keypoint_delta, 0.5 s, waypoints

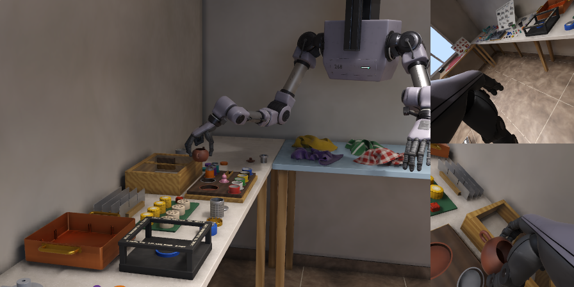R -60 478 2107, 0 100 0, -100 0 -4, 67, tips 15 6 124, 24 88 125, 5 88 125, -12 43 55, -28 40 51. L 625 382 1563, 0 100 0, 60 0 80, 96, tips 15 12 123, 26 -105 124, 5 -106 125, -16 -106 122, -40 -102 103. Base. Camera 628, 0 20 98, 100 0 0

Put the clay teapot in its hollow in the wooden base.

R540530401486500498514500498t501517499i499492500m500492499r500498501l500500500 L500500500500500500500500500 B500500500
